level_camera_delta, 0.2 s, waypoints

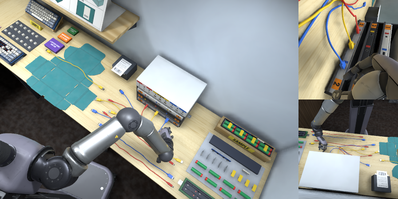R 169 1063 333, 58 73 35, -51 0 86, 14, tips 13 21 105, 13 58 105, 5 37 62, -9 34 55. Base. Camera 1130, 5 89 45, 100 -5 0

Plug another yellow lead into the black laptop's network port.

R512495471497522505501t500501499i500500500m500500500r500500500 B500500500
